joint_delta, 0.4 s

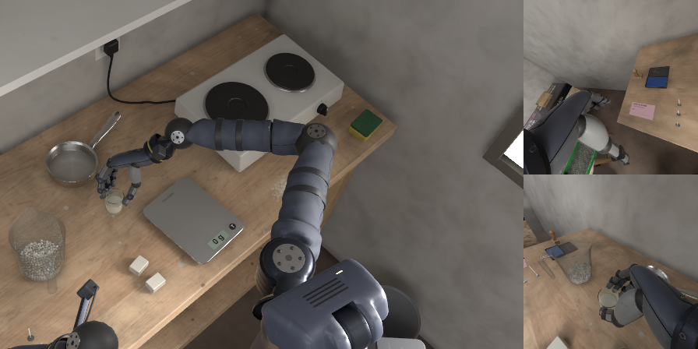R joints 85 108 -100 102 124 -35 1, 417 -506 127, 16 55 -82, 96 -29 0, 38, tips 15 21 124, 21 73 126, 4 73 126, -12 66 122, -27 69 110. L joints 111 18 -85 102 75 -94 83, 509 -10 318, 0 0 -100, -100 0 0, 96, tips 15 12 123, 21 -106 124, 4 -106 125, -13 -107 122, -28 -104 102. Torso joints 730. Camera 355 361 1468, -17 -58 -80, -98 2 20

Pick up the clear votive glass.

R516423496325559472456485t502519496i499489498m500492498r500500500l500500500
